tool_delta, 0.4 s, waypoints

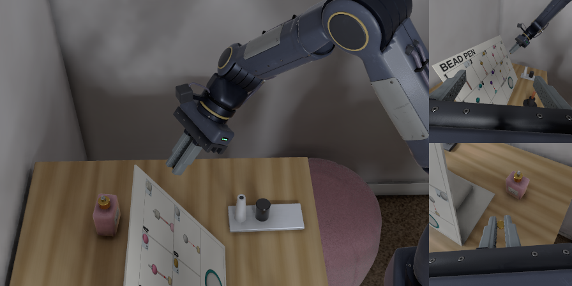R -67 895 711, -54 76 -38, -57 1 82, 12. L 55 753 187, -37 13 92, 93 0 37, 110. Camera 1046, 0 76 65, 100 0 0

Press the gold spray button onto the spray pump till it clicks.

R568544556494500506495 L500500500500500500500
